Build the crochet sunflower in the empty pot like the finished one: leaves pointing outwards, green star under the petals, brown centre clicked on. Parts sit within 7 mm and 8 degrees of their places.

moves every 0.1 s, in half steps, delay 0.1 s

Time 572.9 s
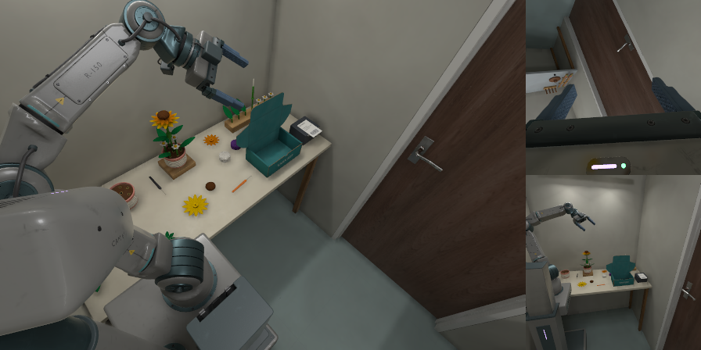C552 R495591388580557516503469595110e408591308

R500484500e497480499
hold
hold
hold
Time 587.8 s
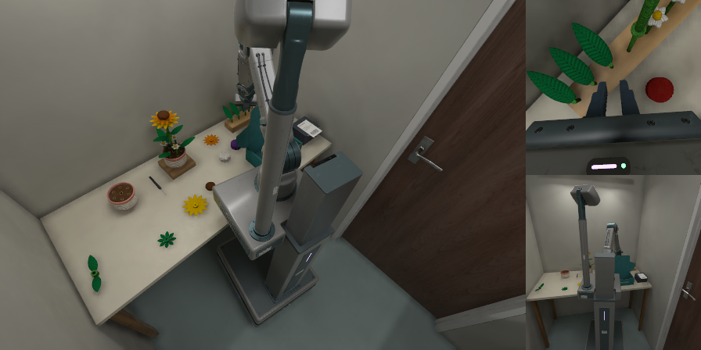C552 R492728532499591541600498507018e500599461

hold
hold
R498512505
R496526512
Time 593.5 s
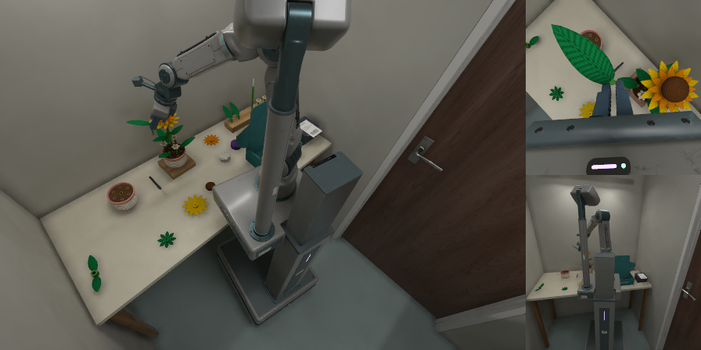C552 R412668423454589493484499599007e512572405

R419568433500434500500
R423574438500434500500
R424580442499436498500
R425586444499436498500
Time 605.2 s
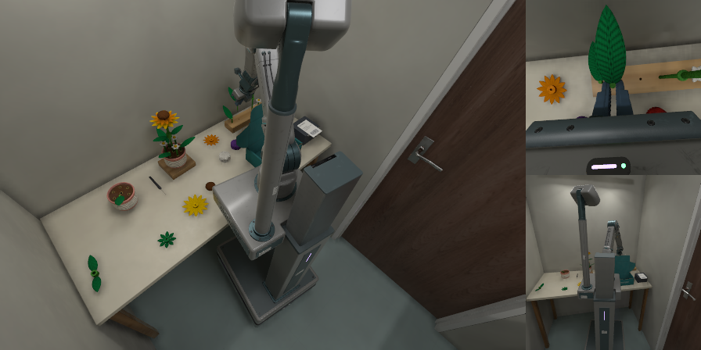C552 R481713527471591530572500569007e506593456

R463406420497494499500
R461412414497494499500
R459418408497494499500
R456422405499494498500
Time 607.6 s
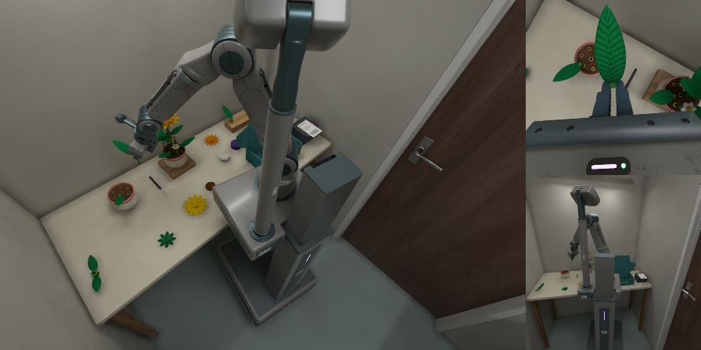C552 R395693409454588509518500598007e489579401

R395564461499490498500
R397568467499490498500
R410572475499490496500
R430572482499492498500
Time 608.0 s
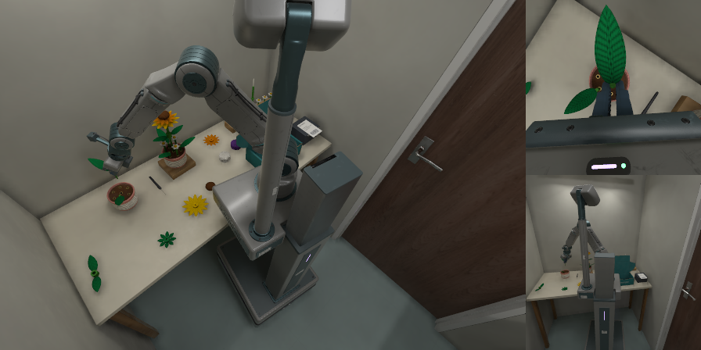C552 R373707400456589505510500599007e466593399

R459564493500496500500
R485552499
R499538504
R502530506
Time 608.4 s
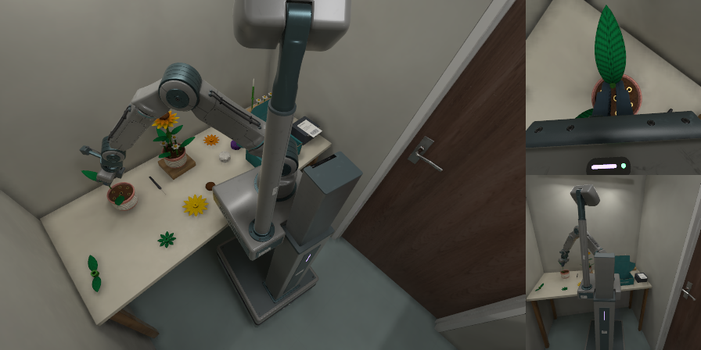C552 R365720398456590503507500600007e454605399

R501516504
hold
hold
hold
R500500500
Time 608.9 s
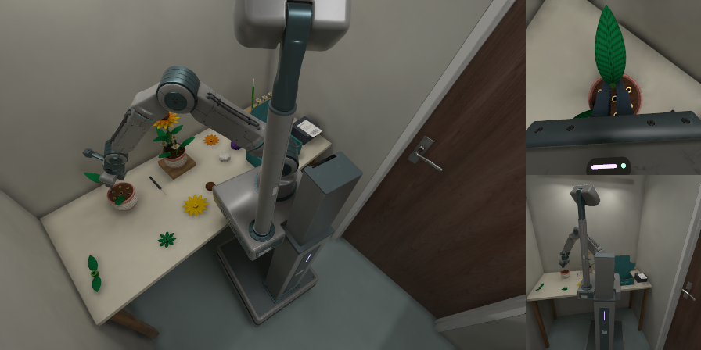C552 R365723398456590503507500600007e453607399

R500504500499498498500
R499512498
R498514501499498498500
R496510499
R496504501
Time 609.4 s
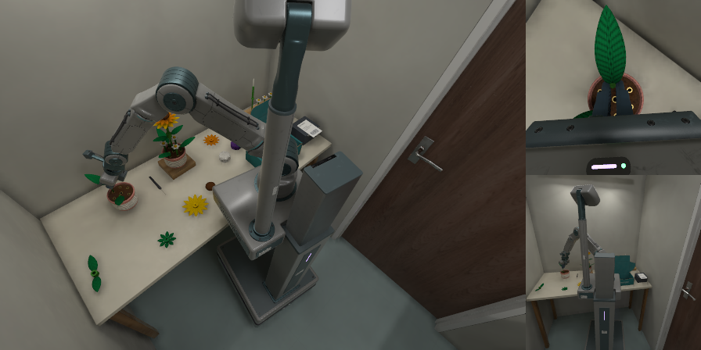C552 R365725398457590502506500600007e451608400

R496504501
R498504501
R500506500
R502504499
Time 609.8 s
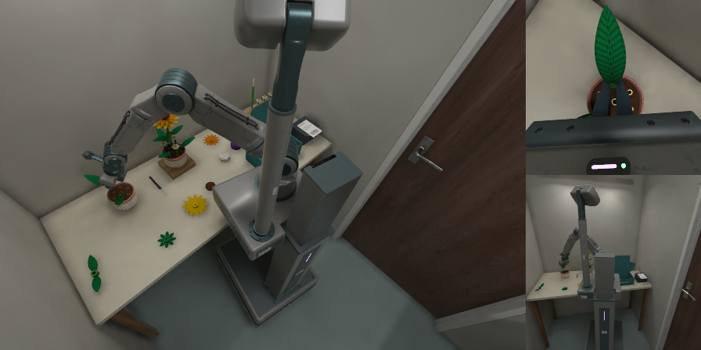C552 R364726398457590502506500600007e451609400

R502502499
hold
hold
R500512500
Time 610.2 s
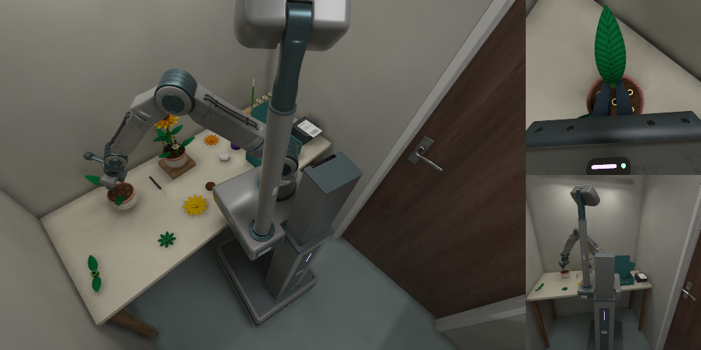C552 R364727398457590502506500600007e450610400

R500524500
R500528500
R500524500502498499500
R500518500501498496500
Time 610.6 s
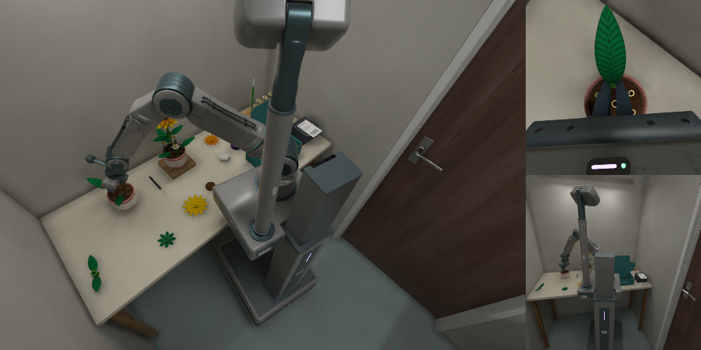C552 R364731398457590502506500600007e449612400

R498510501499500492500
R498504501499502492500
hold
hold
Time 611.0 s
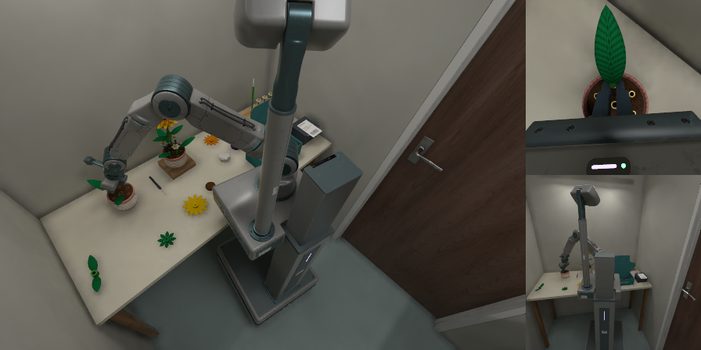C552 R364733398461592502506500600007e447614401

hold
R500502500500500500511
hold
hold
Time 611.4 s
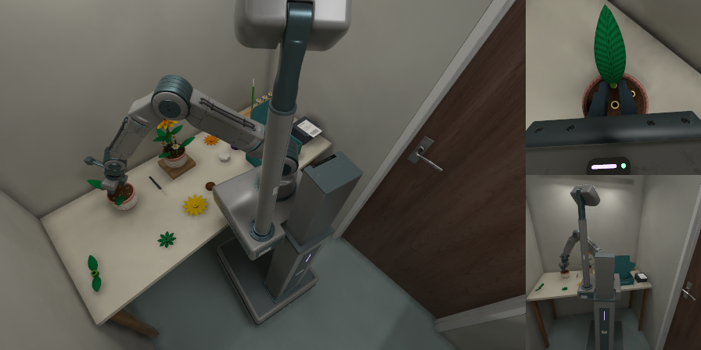C552 R364733398461592502506500600018e447614400

hold
R503496501
R511480500
R519460500
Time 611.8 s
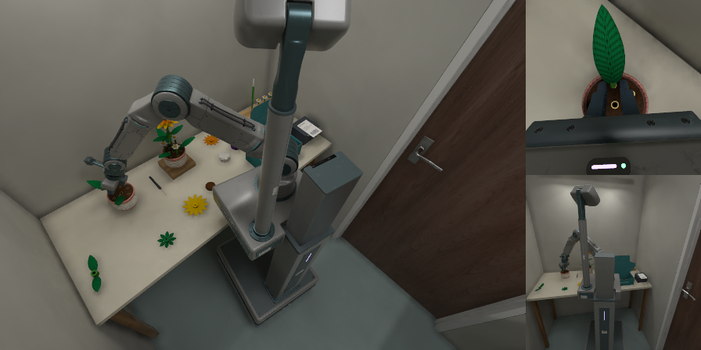C552 R364733398461592502506500600018e447614400

R527448499
R530440502
R535426515501504502500
R539410531499506504500
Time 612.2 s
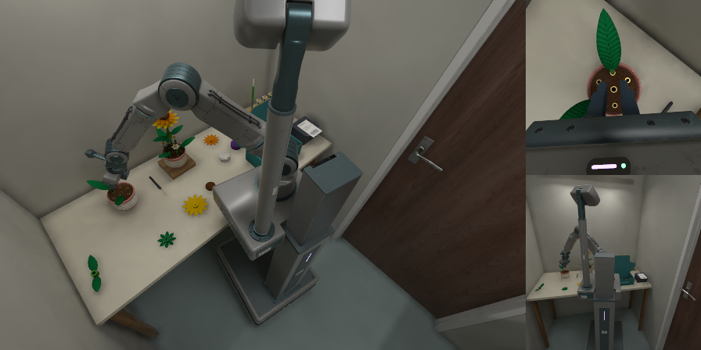C552 R370721399461592503506500600018e453605401

R540400547499508504500
R538400561500510506500
R535404570501512508500
R536408576500512506500
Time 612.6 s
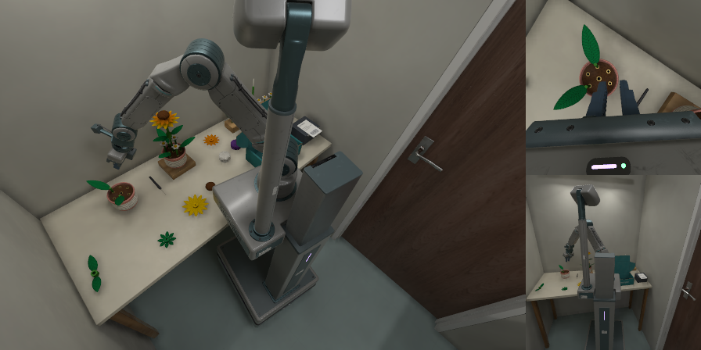C552 R378700409457590505513500599018e469591405

R536412583502512506500
R535418587503512508500
R540424588500512506500
R544428593499512504500
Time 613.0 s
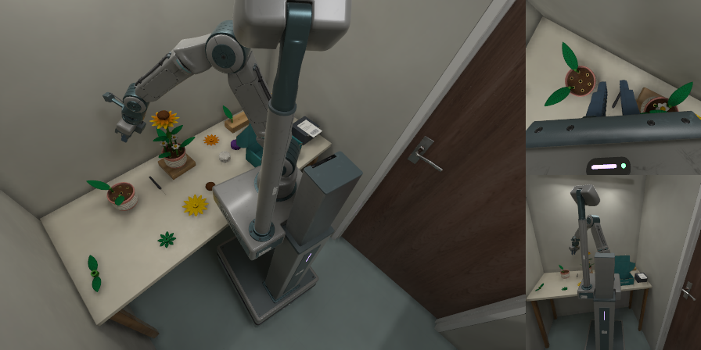C552 R386681427452587510522500598018e485581410

R549436597501512502500
R554444598501512502500
R563456599499512498500
R570468601499512496500
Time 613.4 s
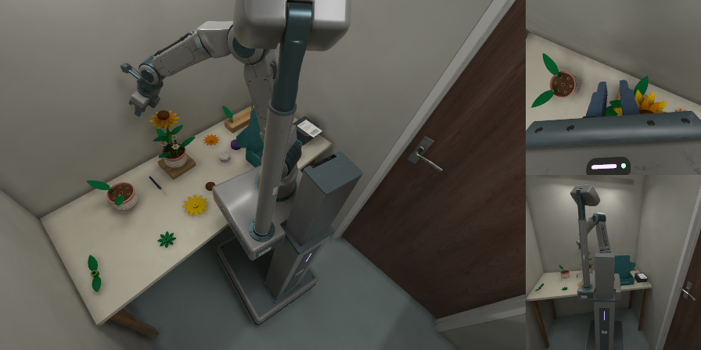C552 R397668448452586515531501595018e498576414

R575484599498510494500
R580498595498510494500
R585514589497510492500
R588526586497510492500
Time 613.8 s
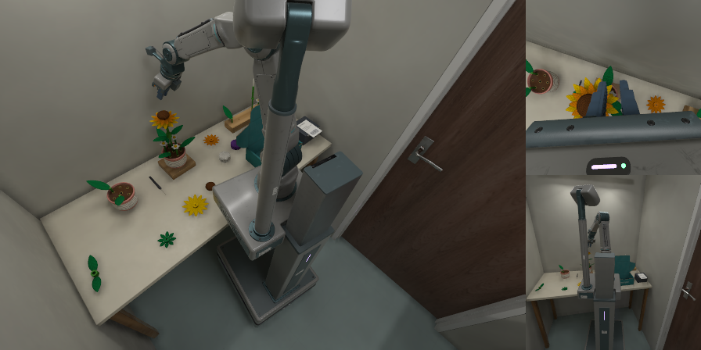C552 R414665469457588517538501592018e506575417

R588538581497510492500
R590550574497508492500
R588558569498508494500
R587564565499508496500
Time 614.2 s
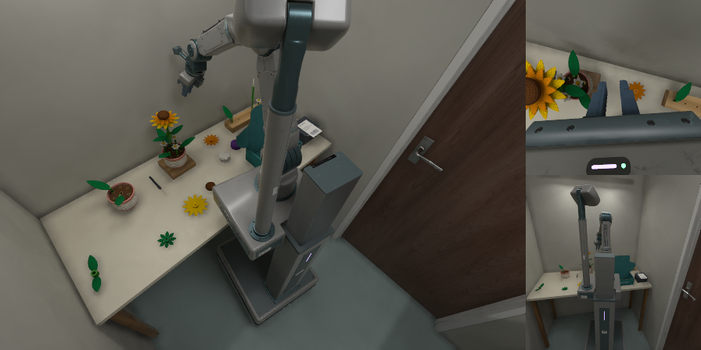C552 R433674486463591517544501590018e509575422

R585568561499508496500
R584574557499508498500
R583578553499506498500
R582580552502506499500
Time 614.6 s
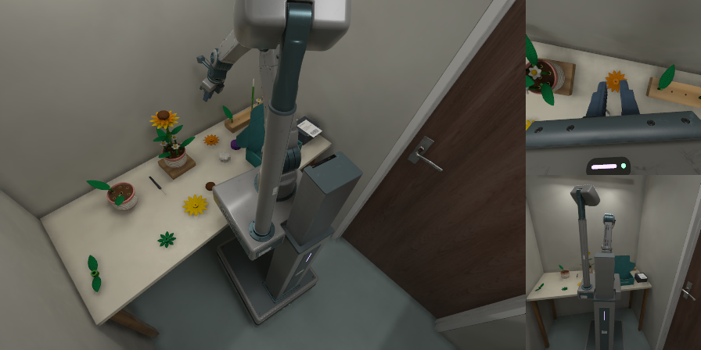C552 R452690499465592519549501587018e511578432

R579582550502508499500
R577584549500508500500
R576588545500508500500
R573590544501508502500
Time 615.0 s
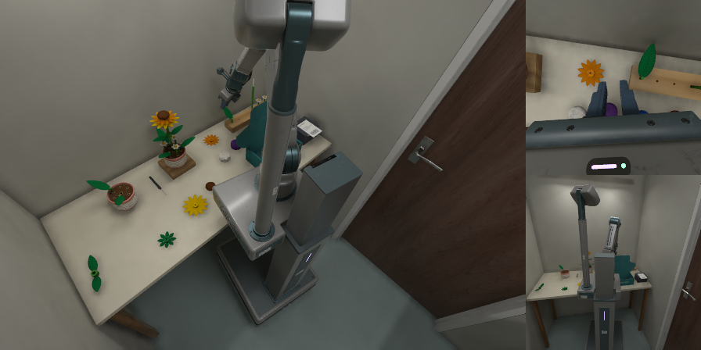C552 R469708510466592521554501584018e516584447

R561584540501506502500
R547576536503506501500
R525562527502506499500
R504546518
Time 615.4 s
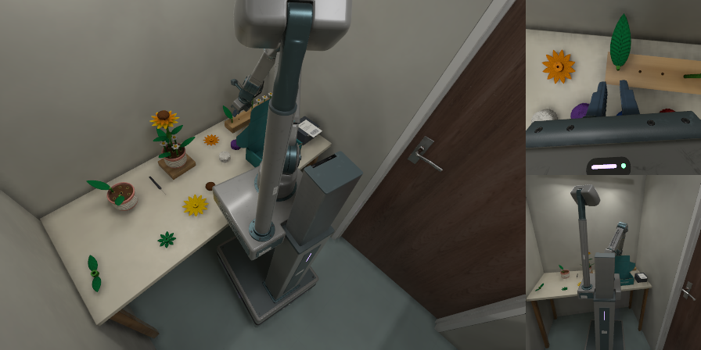C552 R481725518466591523558501582018e527596464

R493534511
R492524507
R494512502
hold
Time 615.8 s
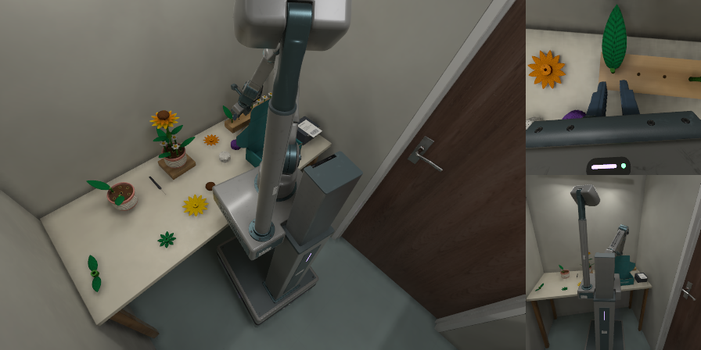C552 R479732520467591523558500581018e527603471

R500500500
hold
R499502503
R493510505
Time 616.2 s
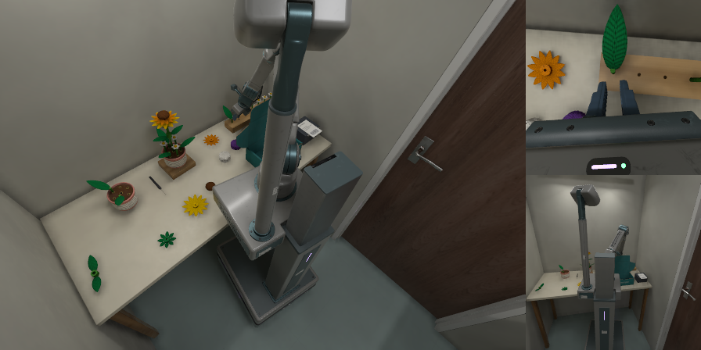C552 R479732520467591523558500581018e527603471

R490522508500502500500
R488530508
R486530509500502500500
R486528509
